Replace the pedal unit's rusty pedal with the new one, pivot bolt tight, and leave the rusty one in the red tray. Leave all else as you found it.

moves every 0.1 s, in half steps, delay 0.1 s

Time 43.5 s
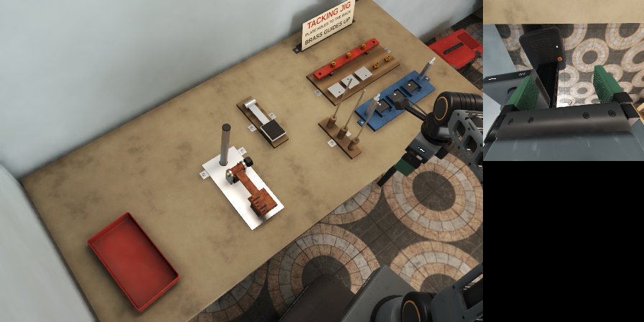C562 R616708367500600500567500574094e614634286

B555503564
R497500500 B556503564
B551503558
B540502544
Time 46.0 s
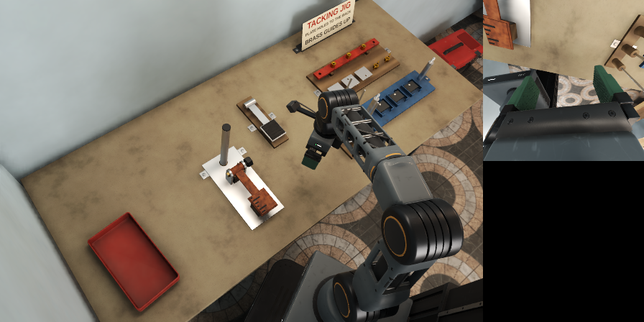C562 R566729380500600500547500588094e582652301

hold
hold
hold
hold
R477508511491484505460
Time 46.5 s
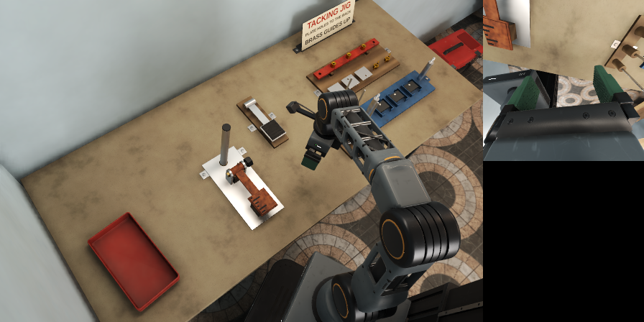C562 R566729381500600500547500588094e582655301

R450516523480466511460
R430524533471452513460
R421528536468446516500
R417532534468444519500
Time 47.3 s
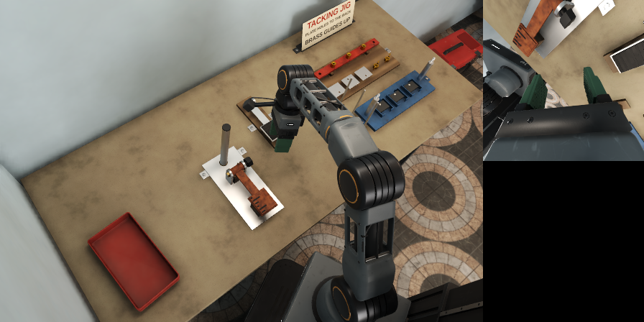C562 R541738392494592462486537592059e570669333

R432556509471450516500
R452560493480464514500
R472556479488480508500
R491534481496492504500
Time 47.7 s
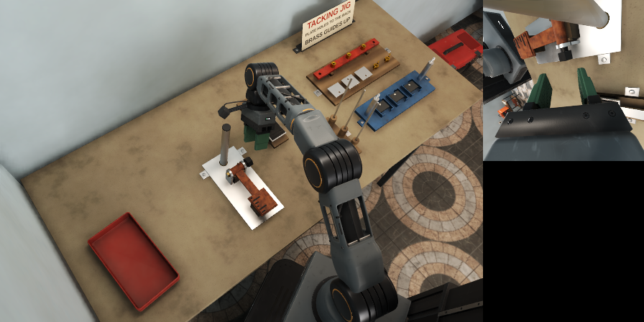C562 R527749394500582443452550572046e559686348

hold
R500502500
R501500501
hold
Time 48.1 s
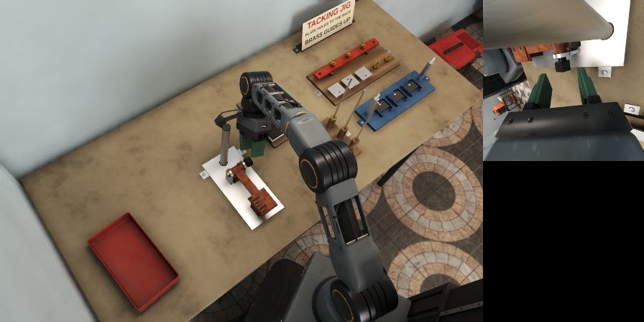C562 R525754392501581441448551569046e558687348

hold
hold
R501500501
hold
hold
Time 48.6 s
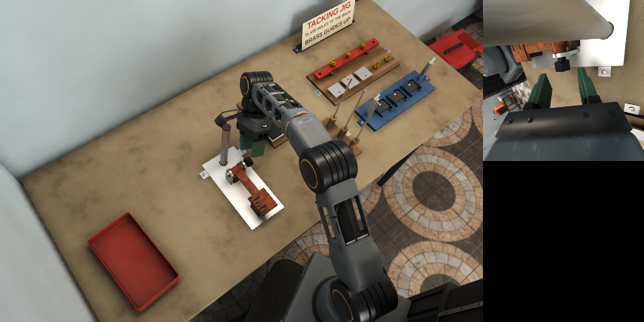C562 R526754392501581441448551569046e558687348

hold
R499518487500500500494
R501534475
R499536470
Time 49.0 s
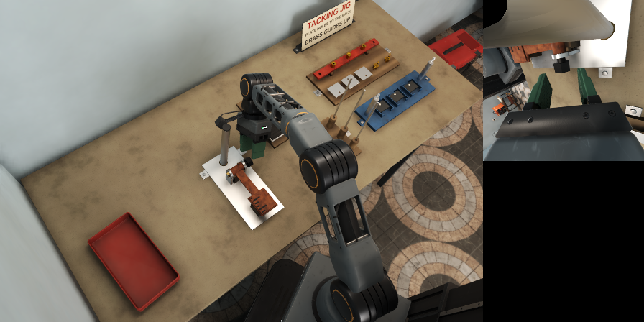C562 R526756390501581441448551569046e558687348

R501528477501498499500
R499522484
R499516490
R500508494
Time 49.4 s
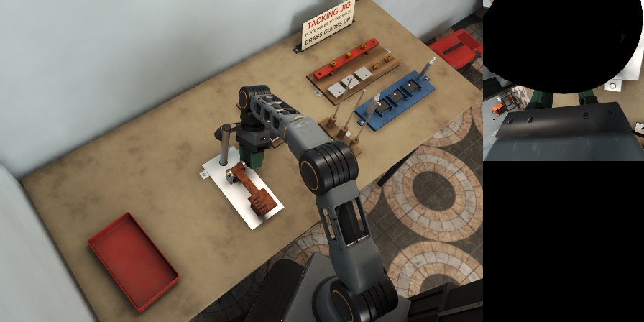C562 R526762386502581442448551569040e558685346

hold
hold
R500500500500500500460
hold
hold
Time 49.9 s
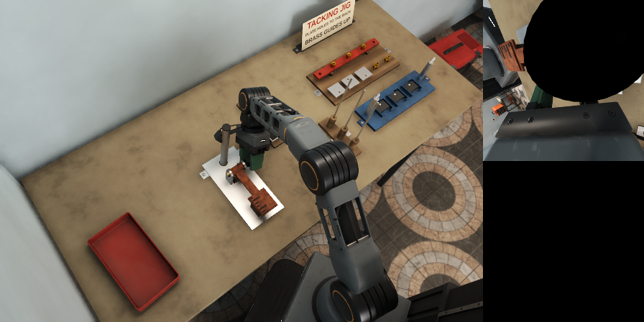C562 R526763386502581442448551569040e558685346

hold
hold
hold
hold
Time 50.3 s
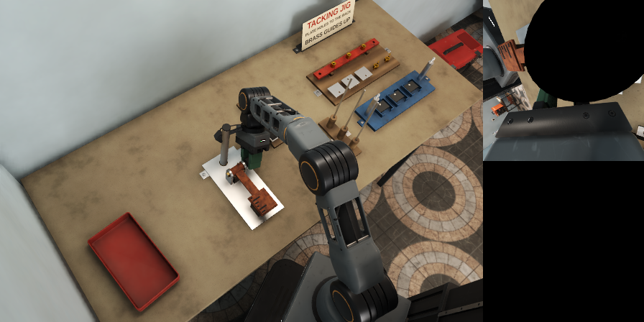C562 R526763386502581442448551569025e558685346

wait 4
R499500499
hold
hold
R499502501505500506500
R497502503517500515500
R494504505539500532500
R491504508559500549500
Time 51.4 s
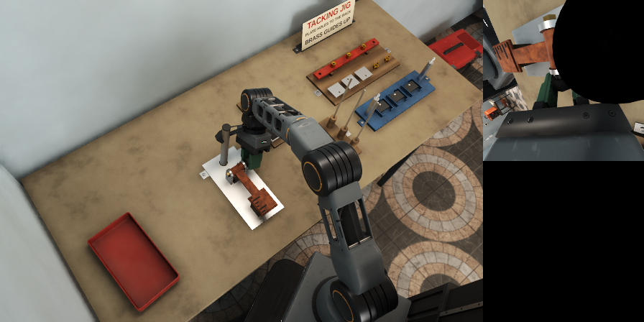C562 R526763386497586448445542572025e559683344

R488504511573500560500
R487500512576500563513
R490498510564500550500
R493498507543500534500
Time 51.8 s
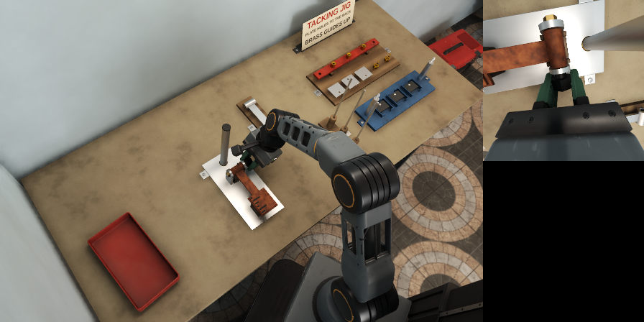C562 R524763388460592496441478578025e568667330

R497500503508500509500
R501502499478500482500
R504502493446500457500
R509502489424500440500
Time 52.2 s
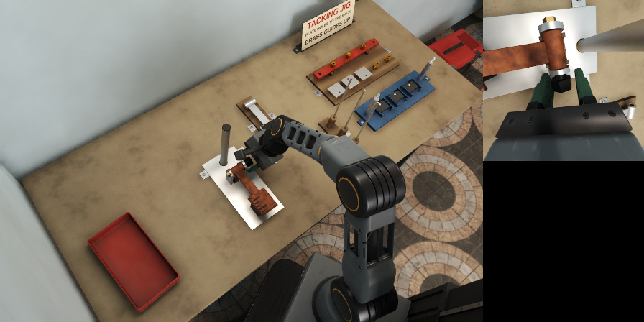C562 R523763388460591496441477578038e570665327

R514500489416500431500
R514498489417500432462
R510496490432500446500
R504496493453500465500
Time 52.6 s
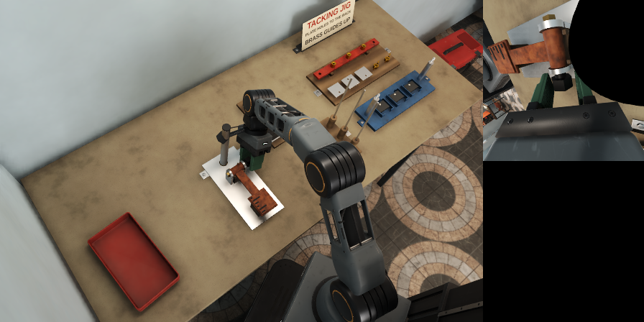C562 R526763386500583444448548570038e559681343

R500498497487500493500
R497502500522500518500
R494504505554500543500
R488504511575500559500
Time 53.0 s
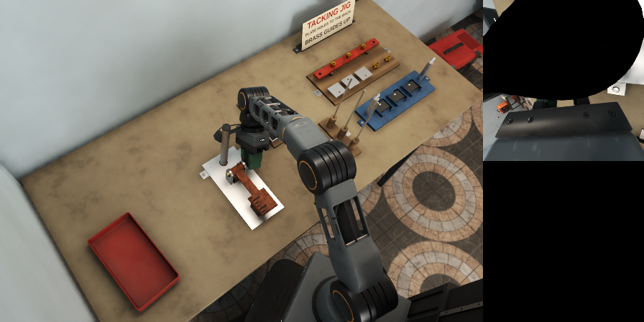C562 R526763386501582443448549570025e557686347

R487502512583500568500
R487498512581500566513
R490496510566500553500
R493496507543500534500
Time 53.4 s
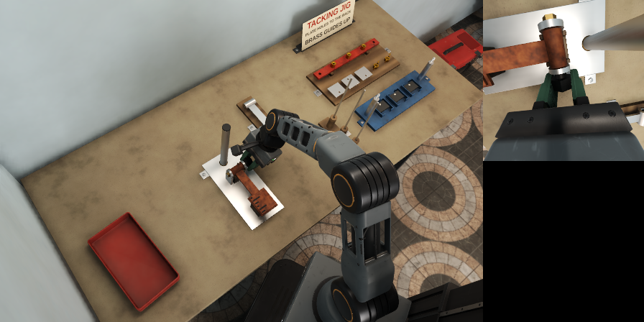C562 R524763388457590500442472577027e570665327

R499498501510500507500
R503500497476498484500
R504504493445498459500
R510502490425500441500
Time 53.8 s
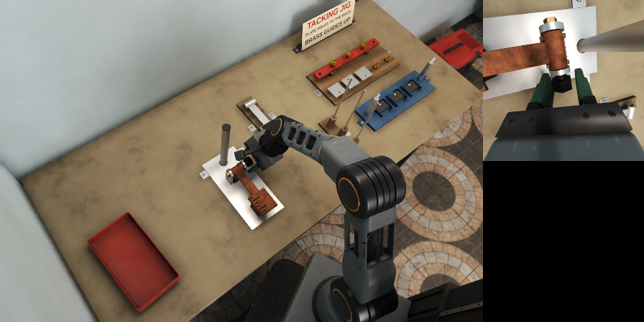C562 R523763388460591496441477577038e570665327

R514500489416502431500
R513496488417500432462
R509496492432500446500
R504496493454500463500
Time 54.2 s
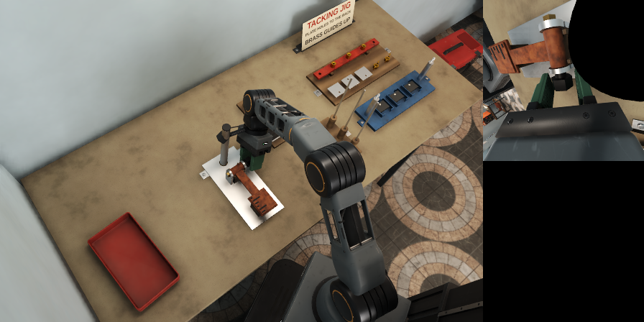C562 R526763386500583444447548570038e560681343

R499500496489498491500
R496504501521498519500
R491506505554500546500
R488506511573500560500
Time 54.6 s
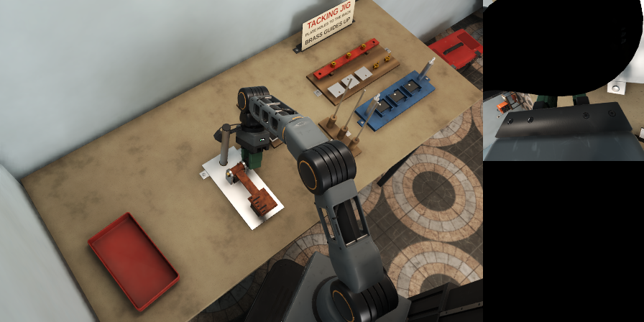C562 R526763386501582443448549570025e557687347

R486504511583500568500
R486500511581500566513
R487498510566500553500
R491496505543500534500
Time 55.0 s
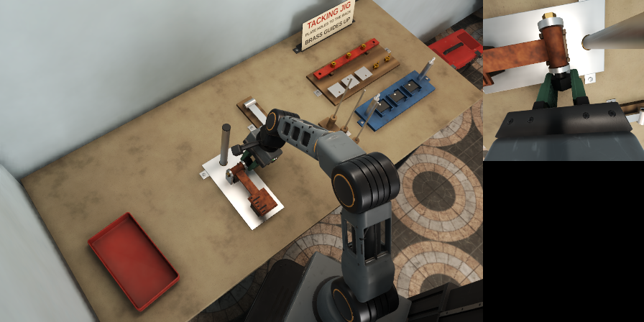C562 R524763388457590501442472577025e570665327

R496498501507498507500
R503500497476498484500
R504504493445500459500
R509502489425500441500
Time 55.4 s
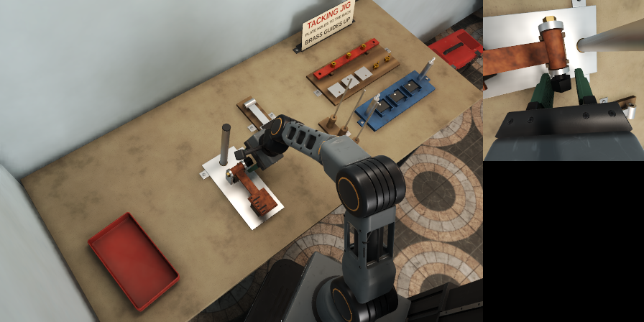C562 R523763388460591496441477577038e570665327

R514500489416500431500
R514498489417500432462
R510496490432500446500
R504496493454500463500
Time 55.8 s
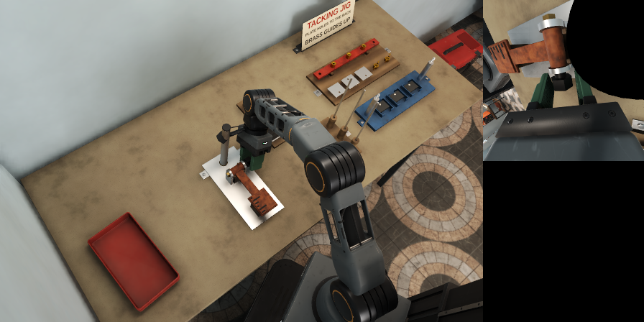C562 R526763386500583444448548570038e560681343

R500498497489500491500
R496504501521500519500
R491506505552500544500
R490506510573500560500
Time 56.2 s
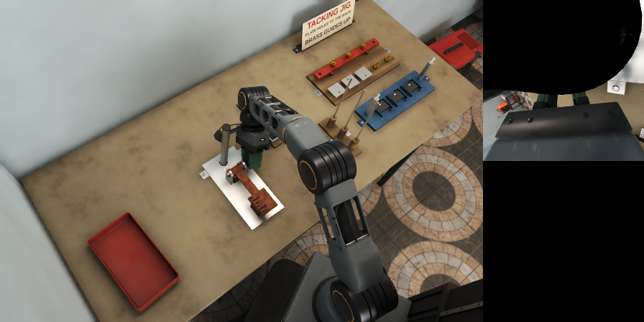C562 R526763386501582443448549570025e557687347

R486504511583500568500
R486500511581500566513
R487498510566500553500
R493496507543500534500
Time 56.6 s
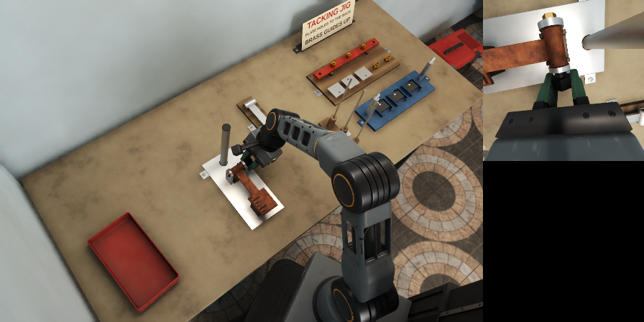C562 R524763388460592496441478578025e568667330

R496498501510500507500
R499500496476498484500
R503504492445498459500
R510504490424500440500
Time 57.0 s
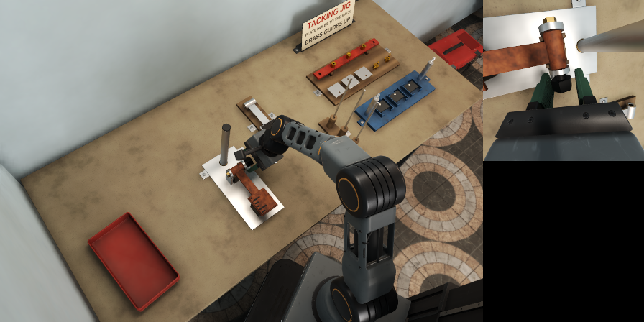C562 R523763388460591496441477577038e570665327

R514500489416502431500
R513496488417500432462
R510494490432500446500
R504496493454500466500
